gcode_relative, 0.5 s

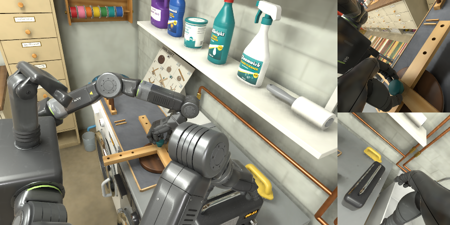R 438 -401 333, 0 0 -100, 100 0 0, 96, tips 15 -12 123, 21 106 124, 4 106 125, -13 107 122, -28 104 102. L 500 32 114, 0 0 -100, 88 -47 0, 30, tips 14 -23 124, 24 -68 125, 6 -69 125, -10 -43 56, -22 -42 51. Base. Camera 167 -611 762, 41 72 -57, 89 -44 8

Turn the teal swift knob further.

T2 G91 G1 X-0.7 Y0.1 Z-0.5 A-0.2 B-0.1 C26.7 S39.0
T2 M100 (thumb) -0.5 13.9 1.8
T2 M100 (index) 1.3 -11.2 1.2
T2 M100 (middle) 0.0 -10.6 1.4
T2 M100 (little) -0.2 0.5 1.0
